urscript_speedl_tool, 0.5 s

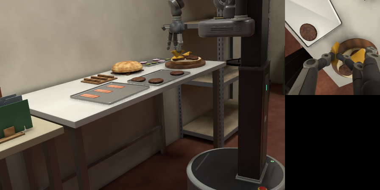R 205 265 1911, -1 100 -1, -24 1 97, 2, tips 0 -4 175, 30 108 171, 0 21 177, -30 94 176. Base. Camera 1252, -2 28 96, 100 8 0

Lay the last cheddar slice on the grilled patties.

speedl(in_tool([-0.188, 0.160, -0.010, 0.00, -0.01, -0.02]), a=5)
rq_move(255)
set_thumb([0.000, 0.000, 0.000])
set_index([0.000, 0.000, 0.000])
set_middle([0.000, 0.000, 0.000])
set_ring([0.000, 0.000, 0.000])
set_base([0.000, 0.000, 0.000])
